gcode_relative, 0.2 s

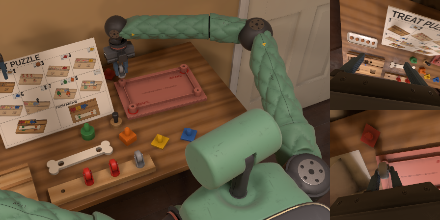R 874 11 93, 0 0 -100, -3 -100 0, 27. L 778 492 308, 0 0 -100, 0 -100 0, 110. Camera -410 417 1231, 63 -29 -71, -43 -90 -1

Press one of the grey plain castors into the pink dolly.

T1 G91 G1 X0.6 Y0.3 Z-7.0 A0.0 B0.0 C0.0 S1.4
T2 G91 G1 X0.3 Y0.0 Z-0.2
